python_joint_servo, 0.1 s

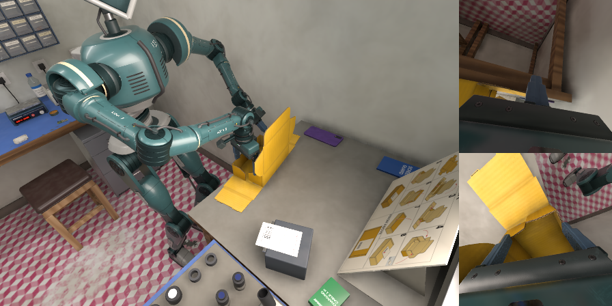R joints 74 8 -97 79 78 -78 9, 445 23 75, -2 2 -100, -90 44 3, 102. L joints -6 67 -42 109 -5 -28 71, 398 339 -14, 70 -10 -71, 14 99 -1, 0. Torso joints 430. Base. Camera 792 -579 729, -43 63 -65, 87 47 -12
right.servo_j([1.298, 0.144, -1.698, 1.376, 1.363, -1.353, 0.153])
right.gripper.move(0.102)
left.servo_j([-0.098, 1.164, -0.725, 1.902, -0.083, -0.493, 1.245])
left.gripper.move(0.000)
torso.move(0.430)
base.move(0.000, 0.000, 0.000)

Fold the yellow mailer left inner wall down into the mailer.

right.servo_j([1.282, 0.140, -1.710, 1.354, 1.355, -1.341, 0.136])
left.servo_j([-0.024, 1.146, -0.765, 1.871, -0.017, -0.496, 1.188])
torso.move(0.429)
